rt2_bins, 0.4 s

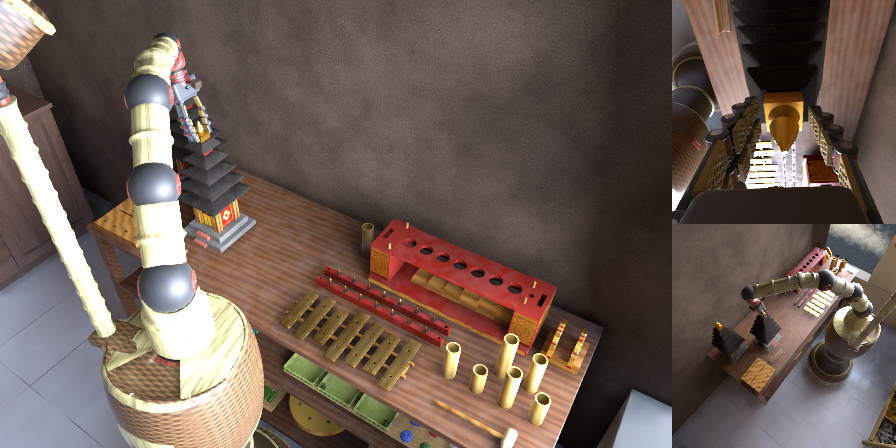R 655 312 423, -6 -26 -96, 98 -22 0, 54. Base. Camera -624 -692 1422, 68 29 -67, 37 -93 -2

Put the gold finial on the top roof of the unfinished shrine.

0 128 128 149 128 128 128 73 128 128 128
